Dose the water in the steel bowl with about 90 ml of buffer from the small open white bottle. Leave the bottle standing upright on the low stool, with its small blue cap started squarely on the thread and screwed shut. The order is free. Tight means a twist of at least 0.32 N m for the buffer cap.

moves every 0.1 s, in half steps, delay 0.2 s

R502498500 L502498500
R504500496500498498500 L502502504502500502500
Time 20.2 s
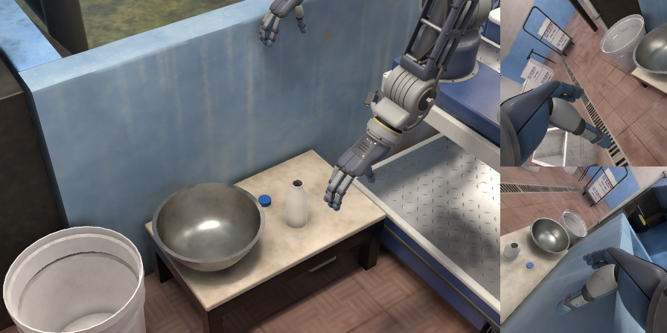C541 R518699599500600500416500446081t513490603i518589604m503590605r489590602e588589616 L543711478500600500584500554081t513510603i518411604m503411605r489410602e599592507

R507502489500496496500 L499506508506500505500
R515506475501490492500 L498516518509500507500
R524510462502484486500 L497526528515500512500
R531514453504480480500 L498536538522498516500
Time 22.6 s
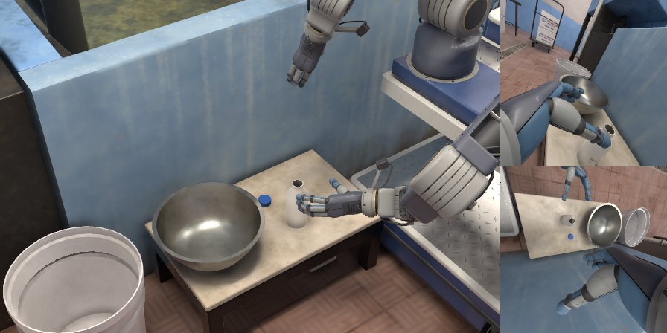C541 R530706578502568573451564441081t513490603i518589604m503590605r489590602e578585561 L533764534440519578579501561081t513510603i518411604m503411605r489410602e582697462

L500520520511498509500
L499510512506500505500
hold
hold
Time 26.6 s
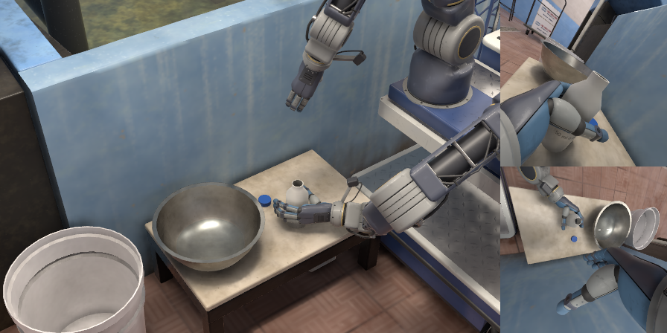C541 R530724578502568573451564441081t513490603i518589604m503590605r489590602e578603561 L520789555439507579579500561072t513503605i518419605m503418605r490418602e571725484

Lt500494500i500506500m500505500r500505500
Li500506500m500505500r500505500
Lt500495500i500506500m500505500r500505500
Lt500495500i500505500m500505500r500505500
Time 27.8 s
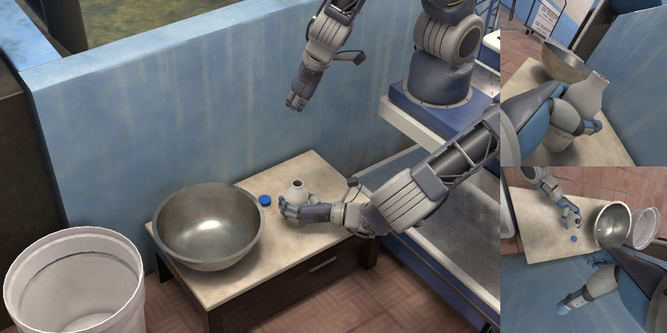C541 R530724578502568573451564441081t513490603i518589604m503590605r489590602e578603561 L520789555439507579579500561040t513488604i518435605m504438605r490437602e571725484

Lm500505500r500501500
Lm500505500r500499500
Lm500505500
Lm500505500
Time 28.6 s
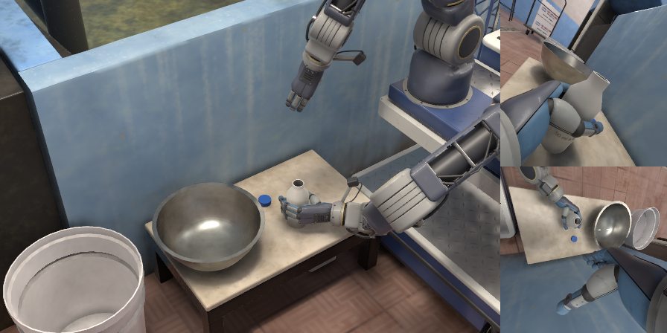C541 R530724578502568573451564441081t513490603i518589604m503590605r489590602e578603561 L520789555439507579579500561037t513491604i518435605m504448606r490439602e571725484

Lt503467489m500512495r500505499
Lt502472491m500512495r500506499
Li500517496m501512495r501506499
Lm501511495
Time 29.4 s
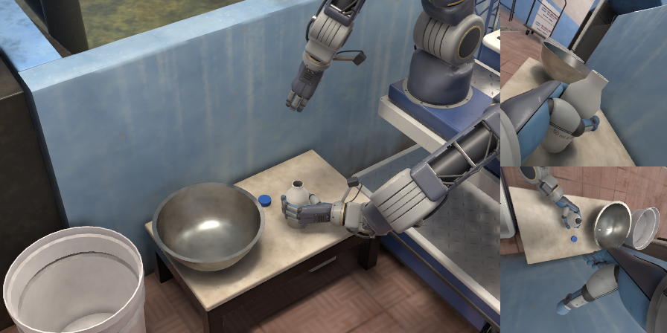C541 R530724578502568573451564441081t513490603i518589604m503590605r489590602e578603561 L520789555439507579579500561023t514480602i517441603m504449604r490442602e571725484

L500450500
L496432500502500498500
L486428497507500493500
L479436494511500487500t501472491i500515497r500506499
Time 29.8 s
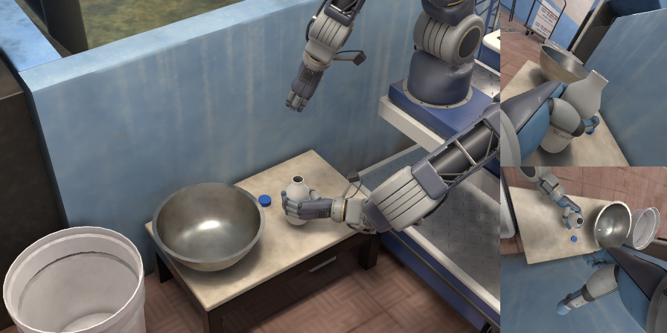C541 R530724578502568573451564441081t513490603i518589604m503590605r489590602e578603561 L520781555439507579579500561023t514480602i517441603m503449604r490442602e569718481

L467452492516500480500
L457468489521500474500
L451478487523500470500
L451480487523500470500
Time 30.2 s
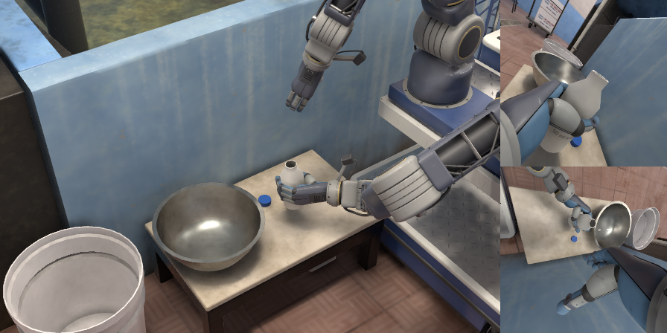C541 R530724578502568573451564441081t513490603i518589604m503590605r489590602e578603561 L516770554439507579578487561023t513480602i518441603m503449604r490443602e569709477

L451480487523500470500
L451480487523500470500
L449482486523500470500
L449482486524500468500
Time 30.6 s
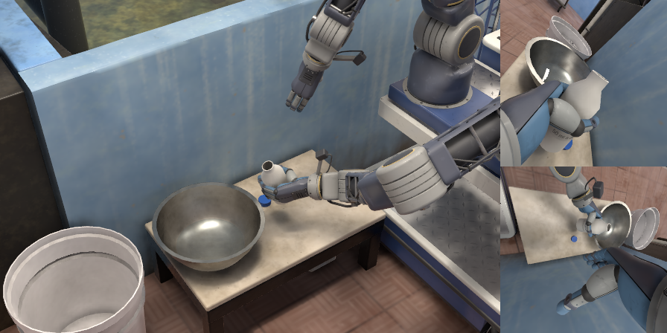C541 R530724578502568573451564441081t513490603i518589604m503590605r489590602e578603561 L504766551441506581571456555023t513480602i518441604m503449604r490443602e569698472

L449482486524500468500
L451480487523500470500r500507498
L455482487521500472500
L463486490517500476500
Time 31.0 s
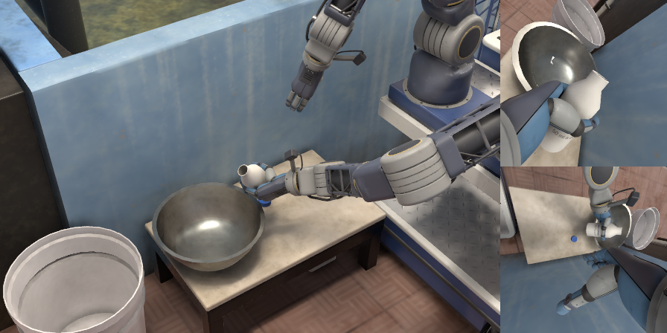C541 R530724578502568573451564441081t513490603i518589604m503590605r489590602e578603561 L494763548442505581560435547023t513480602i518441604m503449604r490443602e569693471

L475488493512500483500
L484490496507500491500
L492494499505500494500
hold
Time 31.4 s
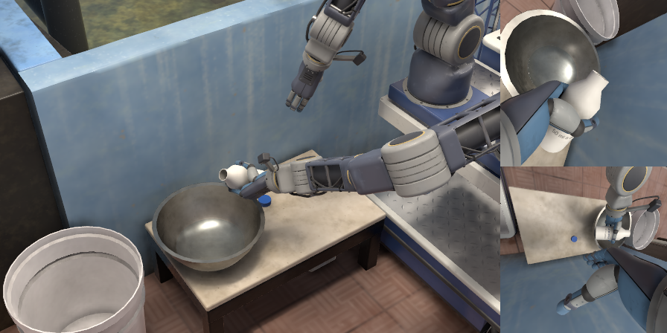C541 R530724578502568573451564441081t513490603i518589604m503590605r489590602e578603561 L486760546443504582547420537023t513480602i518441604m503449604r489443601e569689471

L500498500
hold
hold
L502500500502500496500
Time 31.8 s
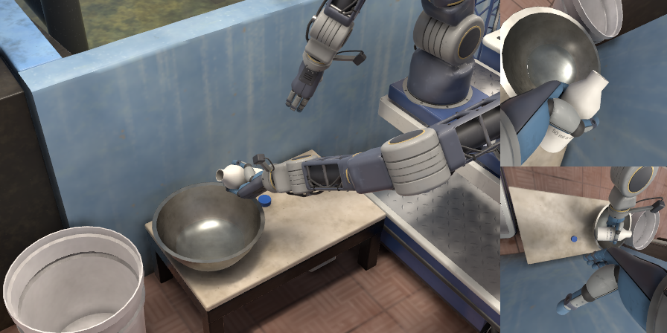C541 R530724578502568573451564441081t513490603i518589604m503590605r489590602e578603561 L484759546443504582545418535023t513480602i518441604m503449604r489443601e569689471

L502502500505500492500
L502504502511500487500t501473491m500510496r501507498
L504506502516500480500
L504508502519500476500
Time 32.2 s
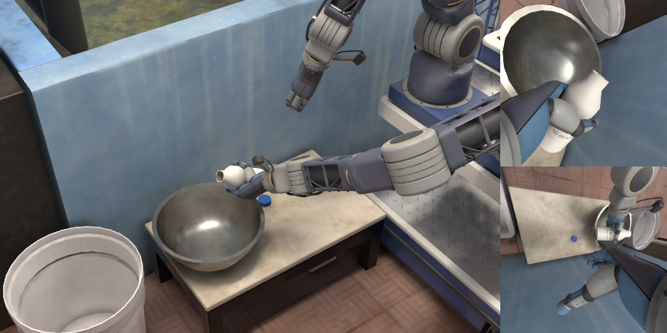C541 R530724578502568573451564441081t513490603i518589604m503590605r489590602e578603561 L485760546443504582542415533023t513480602i518441604m503449604r489443601e569689471

L504508502519500474500t504468489i499517496m501510497r500504500
L504508502519500474500i499518496m501511497
L502508500519500476500
L500506500516500480500
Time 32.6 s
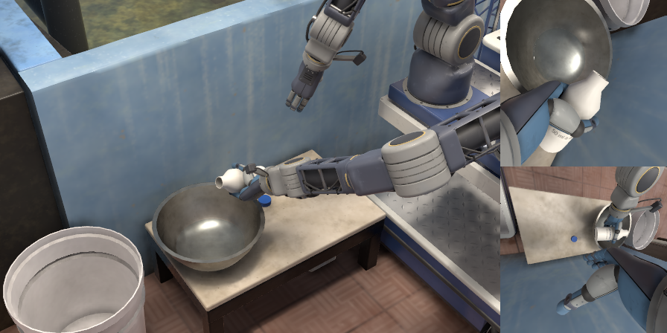C541 R530724578502568573451564441081t513490603i518589604m503590605r489590602e578603561 L485762547444502583528406522022t512480602i517441603m503449604r490443601e569689471

L500504500514502483500
L500502500512500485500
L500502500509500487500
L500498500509500487500
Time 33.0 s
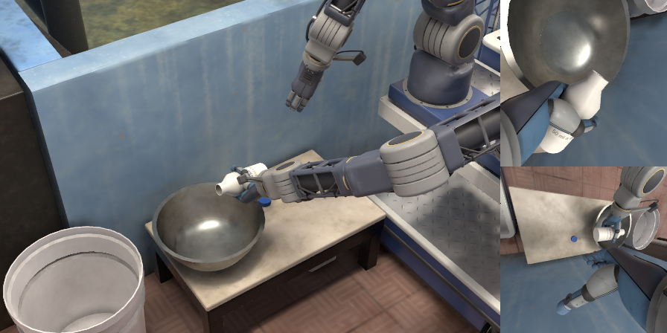C541 R530724578502568573451564441081t513490603i518589604m503590605r489590602e578603561 L485764547444501583513401509023t513480602i517441604m503449605r489443602e569690472

L500498498509500489500
L500496498507500489500
L498496498507500489500
L498496500507500491500
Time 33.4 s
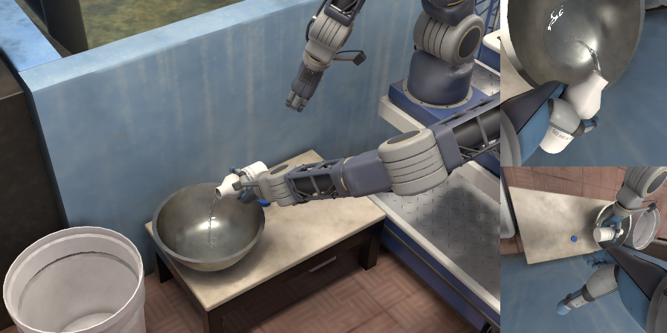C541 R530724578502568573451564441081t513490603i518589604m503590605r489590602e578603561 L485764547444500583503400502023t514480602i517441604m503449605r489443602e568690472

L500498500507500491500
L500496500505500492500
L500496500502500496500
hold
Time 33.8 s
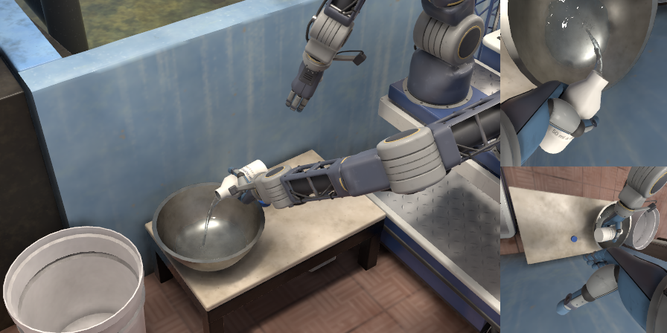C541 R530724578502568573451564441081t513490603i518589604m503590605r489590602e578603561 L485764546444500583495400496023t514480602i517441604m503449605r489443602e567689474

hold
hold
hold
hold
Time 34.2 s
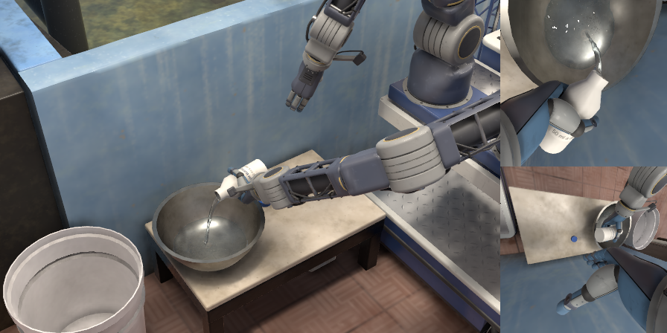C541 R530724578502568573451564441081t513490603i518589604m503590605r489590602e578603561 L485764546444500583494400495023t514480602i517441604m503449605r489443602e567689474

hold
hold
hold
hold
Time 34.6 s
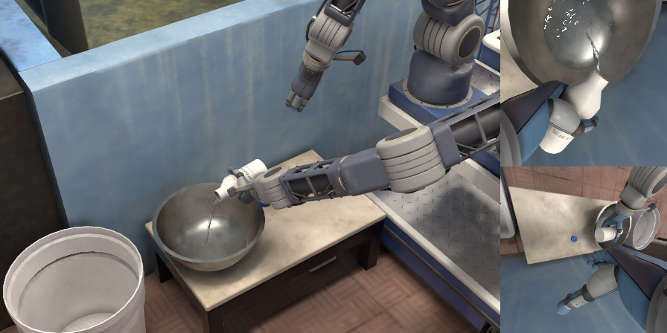C541 R530724578502568573451564441081t513490603i518589604m503590605r489590602e578603561 L485764546444500583494400495023t514480602i517441604m503449605r489443602e567689474

hold
hold
hold
hold
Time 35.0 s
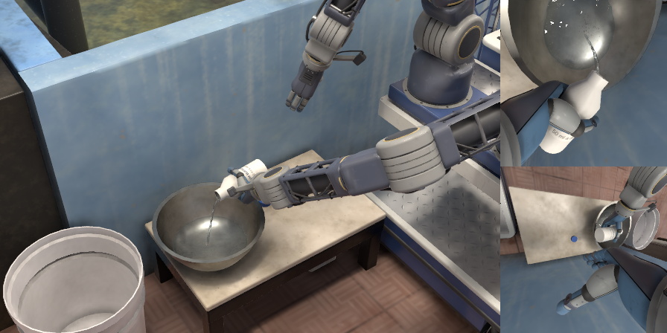C541 R530724578502568573451564441081t513490603i518589604m503590605r489590602e578603561 L485764546444500583494400495023t514480602i517441604m503449605r489443602e567689474

hold
hold
hold
L502498502495500506500
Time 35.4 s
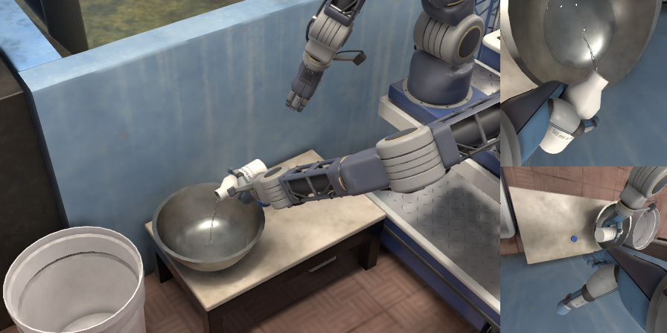C541 R530724578502568573451564441081t513490603i518589604m503590605r489590602e578603561 L485764546444500583494400495023t514480602i517441604m503449605r489443602e567689474

L502500502491500513500
L504498502486500521500
L504498502479500526500
L502494500477500528500
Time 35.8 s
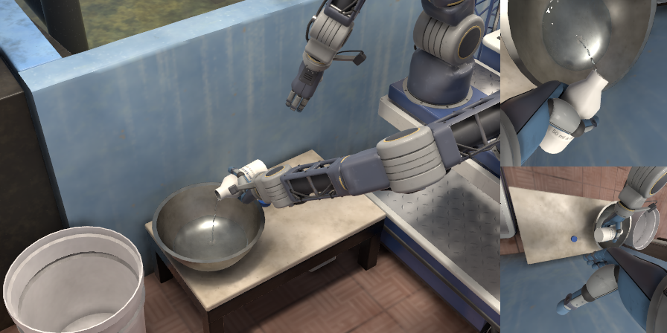C541 R530724578502568573451564441081t513490603i518589604m503590605r489590602e578603561 L485764546444500583500400500023t514480602i517441604m503449605r489443602e568690473

L500488500477500530500
L500486500477500530500
L500486500477500528500
L498484498477500528500e498494502
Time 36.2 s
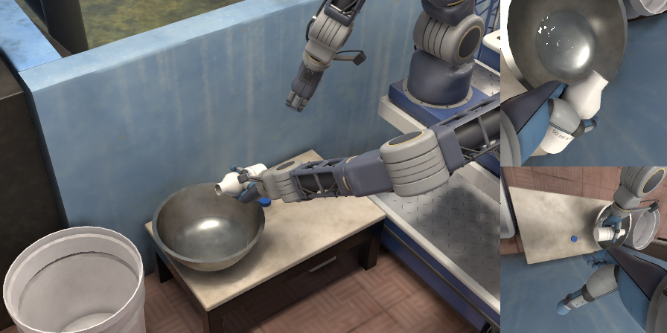C541 R530724578502568573451564441081t513490603i518589604m503590605r489590602e578603561 L485763547444501583519403514023t514480602i517441604m503449605r489443602e569690471

L498486498479500528500e500496500
L498488500483500524500
L498490498486500517500
hold
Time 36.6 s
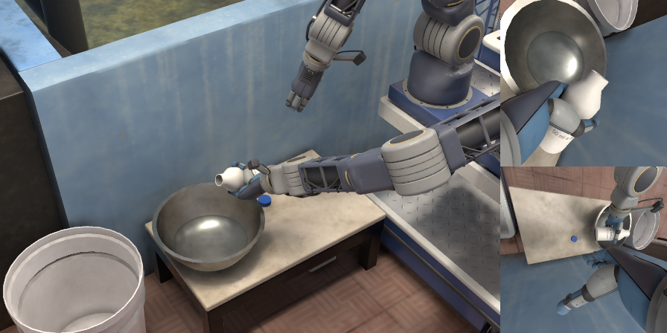C541 R530724578502568573451564441081t513490603i518589604m503590605r489590602e579603561 L485760546444503582539413530023t514480602i517441604m503449605r489443602e569689471

L500496500498500502500
hold
hold
hold
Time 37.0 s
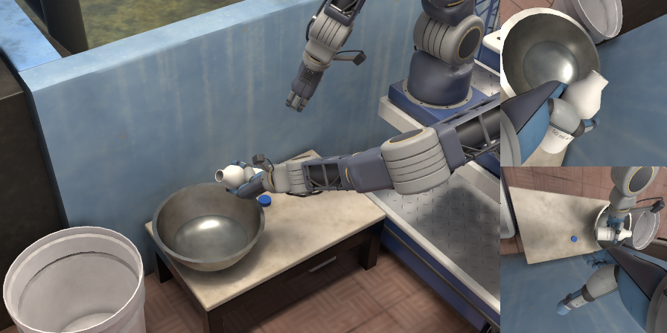C541 R530724578502568573451564441081t513490603i518589604m503590605r489590602e579603561 L484759546443504582545418535023t514480602i517441604m503449605r489443602e569688471

hold
hold
hold
hold
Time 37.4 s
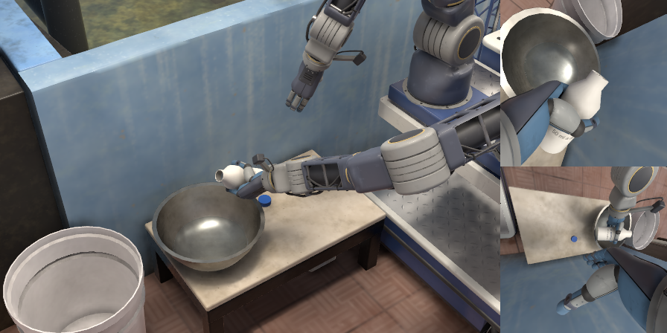C541 R530724578502568573451564441081t513490603i518589604m503590605r489590602e579603561 L484759546443504582545418535023t514480602i517441604m503449605r489443602e569688471

hold
hold
hold
hold
